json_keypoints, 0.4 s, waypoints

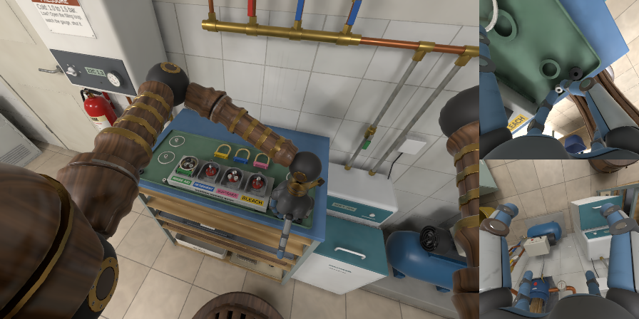R 516 -706 259, 0 0 -100, 84 54 0, 195, tips 0 -110 179, 109 0 179, 0 109 179, -109 0 179. L 477 -32 23, 0 0 -100, 3 -100 0, 13, tips 0 16 179, 146 0 157, 0 -17 179, -145 0 159. Base. Camera 112 23 709, 63 21 -75, 32 -95 0
{"right": {"points": [516.6, -706.3, 378.7, 425.8, -764.5, 258.8, 606.9, -647.9, 258.5], "thumb": [0.0, -109.6, 178.9], "index": [109.4, 0.0, 179.0], "middle": [0.0, 109.4, 179.0], "ring": [-109.4, 0.0, 179.0]}, "left": {"points": [477.5, -32.6, 143.5, 477.5, -48.7, 23.4, 476.7, -15.4, 23.6], "thumb": [0.0, 16.0, 179.1], "index": [146.0, 0.0, 157.3], "middle": [-0.2, -16.9, 178.8], "ring": [-144.8, 0.0, 158.7]}, "base": [0.0, 0.0, 0.000]}

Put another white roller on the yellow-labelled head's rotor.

{"right": {"points": [516.8, -706.0, 378.6, 426.0, -764.4, 258.9, 607.1, -647.7, 258.4]}, "left": {"points": [477.5, -32.5, 145.2, 477.3, -42.0, 25.2, 476.8, -22.0, 25.3], "thumb": [0.0, 11.8, 176.8], "index": [135.8, 0.0, 166.2], "middle": [-0.2, -12.0, 175.7], "ring": [-136.1, 0.0, 165.5]}, "base": [-0.2, 0.5, 0.000]}
